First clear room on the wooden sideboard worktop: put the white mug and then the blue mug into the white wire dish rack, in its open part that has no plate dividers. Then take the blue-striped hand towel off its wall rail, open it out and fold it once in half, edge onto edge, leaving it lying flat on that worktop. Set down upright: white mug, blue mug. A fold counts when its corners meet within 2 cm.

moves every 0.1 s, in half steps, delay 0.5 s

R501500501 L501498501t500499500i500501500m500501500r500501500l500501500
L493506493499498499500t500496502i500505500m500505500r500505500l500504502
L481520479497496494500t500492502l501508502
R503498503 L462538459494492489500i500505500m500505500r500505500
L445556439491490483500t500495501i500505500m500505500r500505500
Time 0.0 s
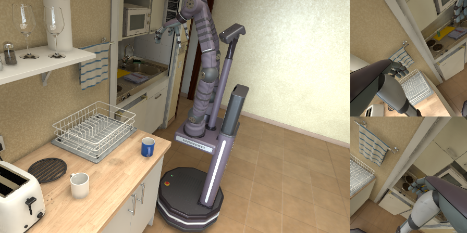C530 R522580665500600500408500540114t515476637i521609641m504609641r487610636l472611618e590604673 L506580592500600500592500460114t515524637i521391641m504391641r487390636l472389618e568606568

L433568425488488483500t500500501i500501500m500501500r500505500
L429574418488486483500t500491503i500505501m500502500r500503500
L430576414487486485500t500499500i500502500m500502500
L431578413487486485500t500492502i500506500m500504500
L433580414487486488500t500481503i500512500m500507500
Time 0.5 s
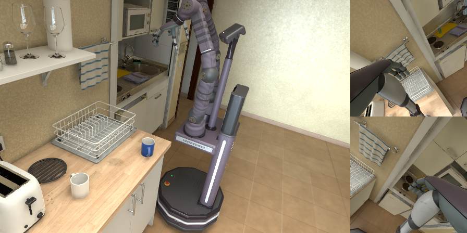C530 R522580665500600500408500540114t515476637i521609641m504609641r487610636l472611618e590604673 L502584588505600498593495463105t515517639i521397641m504397640r488396636l473398621e568607567

L433580414486486489500t500504498i500498500m499500500
L435580414486488492500m500498500
L437580413486488492500
L440582412487488493500
L441582414486488495500
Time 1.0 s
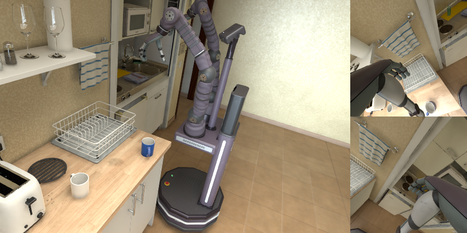C530 R522579665500600500408500540114t515476637i521609641m504609641r487610636l472611618e590604673 L487600569518598490594480473091t515508642i521404641m504401640r488400636l473398620e565607567

L441582414486490498500
L443582412484490499500
L444584414486490500500
L444584414486490500500
L445584412487490502500
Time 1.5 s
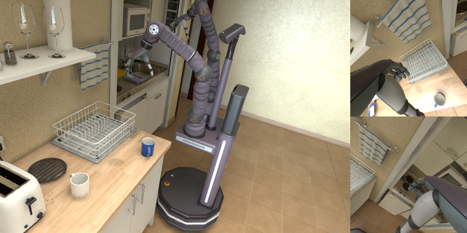C530 R522579665500600500408500540114t515476637i521609641m504609641r487610636l472611618e590604673 L473618549527595483594471485099t515515640i521401641m504401640r488400636l473398620e559607568

L447584411486490503500
L448584412485492505500
L447584414486492506500
L447584414486494509500
L448586412486494509500
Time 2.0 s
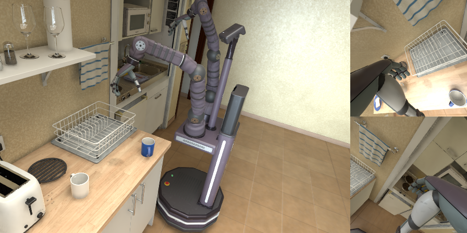C530 R522579665500600500408500540114t515476637i521609641m504609641r487610636l472611618e590604673 L461637530530592476595468495100t515515639i521400641m504401640r488400636l473398620e551608568

L451586412486494509500
L451586412488494510500
L448584412488494513500
L448584412486496515500
L450586414486496515500
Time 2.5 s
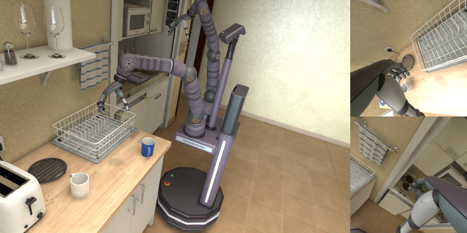C530 R522579665500600500408500540114t515476637i521609641m504609641r487610636l472611618e590604673 L448656510529591469596471504100t515515639i521400641m504401640r488400636l473398620e539611568

L451586412488496516500
L451586412488496516500
L451584412488498519500
L448584415488500519500
L450582416489500520500
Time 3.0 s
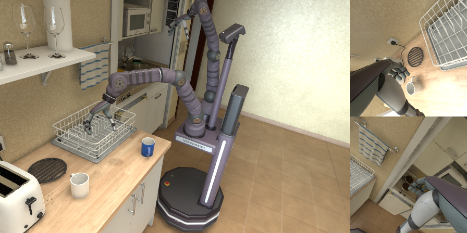C530 R522579665500600500408500540114t515476637i521609641m504609641r487610636l472611618e590604673 L437675490524589462597479511100t515515639i521400641m504401640r488400636l473398620e525619566

L456572428489500517500
L466558440492500514500
L478536462495500511500
L490516482
hold
